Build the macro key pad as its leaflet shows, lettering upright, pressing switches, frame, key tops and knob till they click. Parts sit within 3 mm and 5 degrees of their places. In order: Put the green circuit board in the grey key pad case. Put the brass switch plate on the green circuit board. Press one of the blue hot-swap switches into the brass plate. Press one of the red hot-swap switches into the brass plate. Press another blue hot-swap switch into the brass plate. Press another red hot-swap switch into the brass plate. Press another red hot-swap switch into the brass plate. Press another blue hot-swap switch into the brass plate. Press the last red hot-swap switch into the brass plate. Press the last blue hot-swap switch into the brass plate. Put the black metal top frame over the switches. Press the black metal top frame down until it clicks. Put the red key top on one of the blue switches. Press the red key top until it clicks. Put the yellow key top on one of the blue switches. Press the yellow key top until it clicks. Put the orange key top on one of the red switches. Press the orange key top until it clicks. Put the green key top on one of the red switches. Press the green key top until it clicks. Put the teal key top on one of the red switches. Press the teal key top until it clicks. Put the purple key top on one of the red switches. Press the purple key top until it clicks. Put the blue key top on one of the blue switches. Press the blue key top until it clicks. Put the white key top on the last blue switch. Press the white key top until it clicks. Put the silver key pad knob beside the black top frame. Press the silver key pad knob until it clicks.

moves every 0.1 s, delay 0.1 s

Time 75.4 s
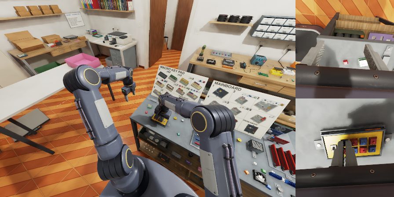C546 R528668349500600500414500551003e550567287 L466644386500600500551500586078e444554318

hold
L500499499
R500509499
R500504499
R500500499500500500510
R500499499500500500508
hold
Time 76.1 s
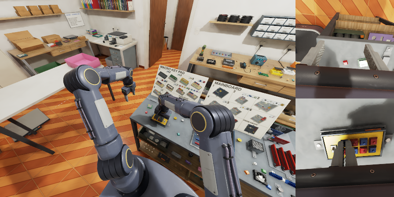C546 R528669348500600499414500551003e550568286 L466644386500600500551500586078e444554318

hold
R500499498
hold
R500496498 L502499498
R501485498 L513500497
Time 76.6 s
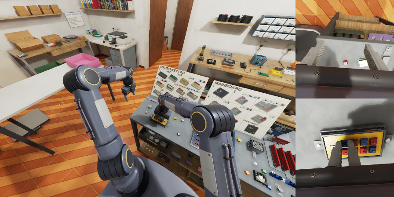C546 R528668348500600500414500551011e550567286 L466644386500600500551500586078e444554317

R503471497501500500513 L527500495
R509460493 L543501492
R519455486500499500500 L554502490
R533462476500495500500 L560502490
R544472468500491500500 L562502490
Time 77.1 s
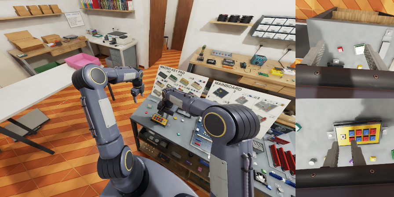C546 R533651344500600501413500550024e554558278 L486645383500600500551500586078e449554320

R551485462499490500500 L562502490
R554495460499490500500 L562502489
R555500460500491500500 L562502489
R554500460500491500500 L561502490
R555499459500491499500 L562502490
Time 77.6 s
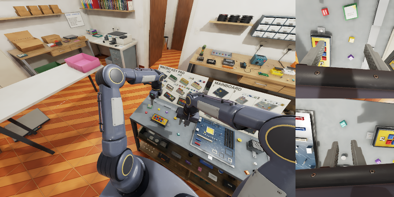C546 R561646325499600501406499534024e571546261 L519647379500600500551500586078e464558328

R554499460499491499500 L560502490
R554500460499491500500 L560503490
R554500460500492500500 L561503490
R554499460500492499500 L562502490
R555499460500491499500 L561503490
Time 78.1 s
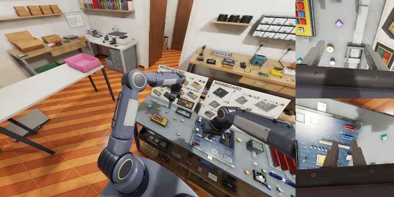C546 R590646304500600501402499518024e585542242 L552648374499600500551500586078e486566333

R554500460499491500500 L557509490
R554500460499491500500 L550515491
R553499461500491499500 L531520495
R552499462500491499500 L513521498
R551504462500491499500 L502514499
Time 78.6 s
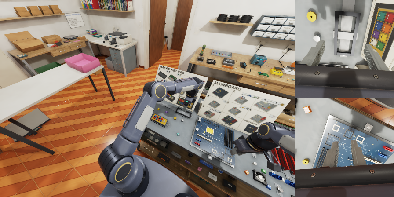C546 R619646283500600501400500502024e590541226 L576656371499600500551501586078e509579333

R550511463500491500500
R540525470500493500500
R527537480499495499500
R514538490 L499499500
R504530496
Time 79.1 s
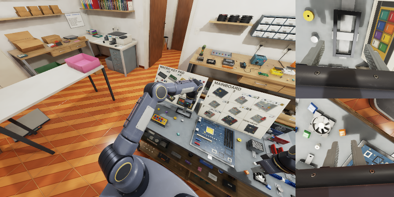C546 R641658268499600500401499489024e599545227 L576658370500600500551500586078e510581333

R499516499
hold
R499499500
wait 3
R498499500 L498499500
hold
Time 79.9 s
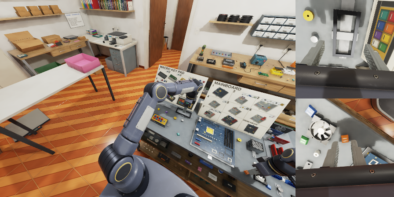C546 R641665268500600500401500489024e603548230 L576658370500600500551500586078e510581333

R498499500
L498500500
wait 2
L500510499
L500520499
R499499500 L499527499
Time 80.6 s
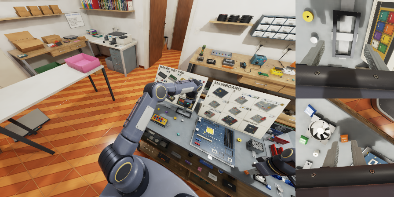C546 R641665268500600500401500489024e603548230 L576660371500600500551500586078e510582333

L499525499
L499521499
L499513499
L499506499
hold
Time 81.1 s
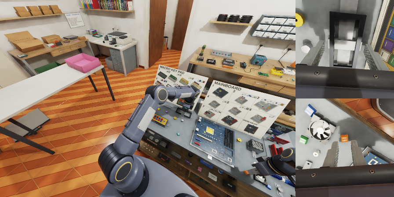C546 R641665268500600500401500489024e603548230 L577672370500600500551500586078e511587335

L499500500
L499499500500500499460
L499499500500500500460
L499499499500500500460
hold
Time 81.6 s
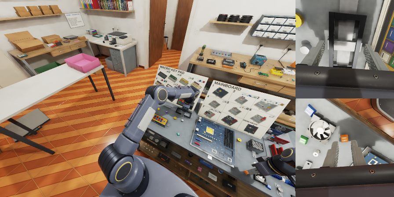C546 R641665268500600500401500489024e603548230 L577672371500600500551500586070e511587335

L498499499500500500460
L498499500500500500490
L499499500500500500490
L499499500500500499490
L499499499
hold
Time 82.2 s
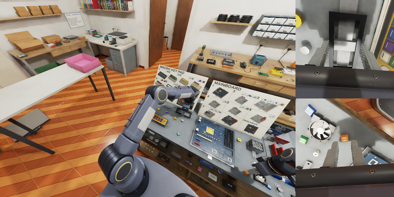C546 R641665268500600500401500489024e603548230 L577672370500600500551500586060e511587335

hold
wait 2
L498485499e497497501
L496470499
L484461496
L471464490
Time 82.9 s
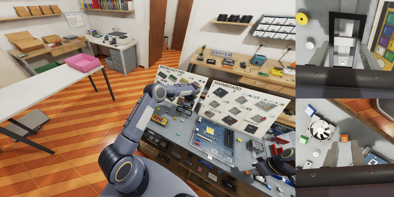C546 R641664268500600500401500489024e602548230 L575664370501600500551500586060e509584335

L459475486
L451489483
L447497483
L445499482
L445499482500501501500
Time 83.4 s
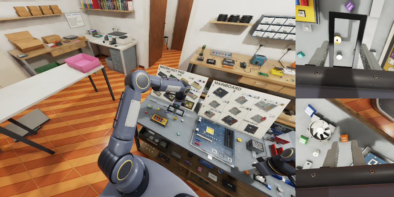C546 R641664268500600500401500489024e603548230 L552656362501600501551499586060e489565332

L447500482
L449503483
L451507484
L467515489
L484522494
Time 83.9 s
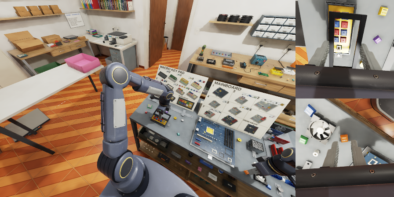C546 R641664268500600500401500489024e603548230 L526658353500600501551499586060e470554325

L496515498
L498505499
hold
hold
L500499499
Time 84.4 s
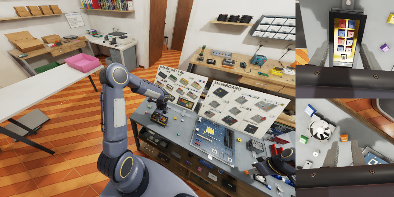C546 R641664268500600500401500489024e603548230 L524663353500600501551500586060e469555326

hold
L501500499
hold
L500499500
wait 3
L500506500
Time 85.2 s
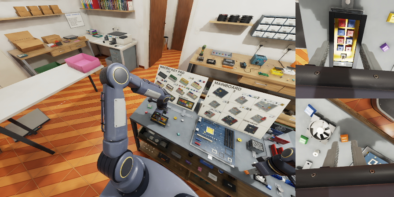C546 R641664268500600500401500489024e603548230 L524663353500600500551500586060e469555326

L500513500500499500500
L499514500
L499510499500500500510
L499505499500500500507
hold
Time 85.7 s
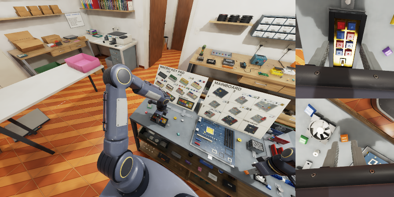C546 R641664268500600500401500489024e603548230 L524669353500600500551500586060e471557328

hold
hold
hold
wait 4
L498499500
hold
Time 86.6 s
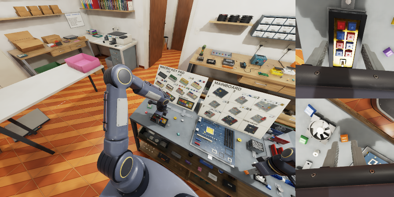C546 R641664268500600500401500489024e603548230 L524669353500600500551500586067e471558328

hold
hold
L499495499
L499492499
L499492499
L500494499
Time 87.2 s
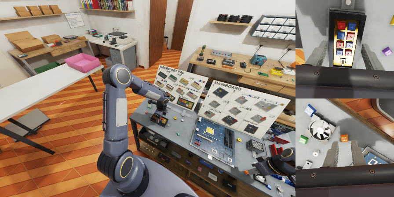C546 R641664268500600500401500489024e603548230 L524667353500600500551500586067e471557328

hold
hold
L499500499500500500477
hold
hold
hold
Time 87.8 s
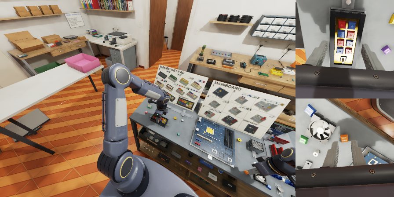C546 R641664268500600500401500489024e603548230 L524666353500600500551500586067e470556327

hold
L499499500
L499500500
L499503499
L499506499
